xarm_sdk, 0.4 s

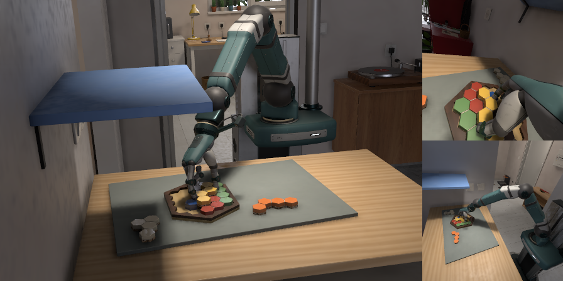R 605 -365 48, 24 15 -96, 55 -83 0, 38, tips 15 10 124, 15 82 125, 6 45 64. Base. Camera 1664 -515 531, -94 15 -31, 17 98 -4
arm.set_servo_cartesian([605.5, -364.8, 48.2, 179.8, -16.3, 33.5])
arm.set_gripper_position(336)
arm.move_thumb(14.9, 10.2, 124.3)
arm.move_index(14.7, 81.7, 125.4)
arm.move_middle(6.3, 44.5, 63.7)
base.move(0.0, 0.0, 0.0)

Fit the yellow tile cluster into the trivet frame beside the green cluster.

arm.set_servo_cartesian([605.8, -364.6, 46.8, 179.8, -16.3, 33.5])
arm.set_gripper_position(319)
arm.move_thumb(15.2, 9.2, 124.3)
arm.move_index(14.7, 82.4, 125.5)
arm.move_middle(6.3, 44.1, 64.0)
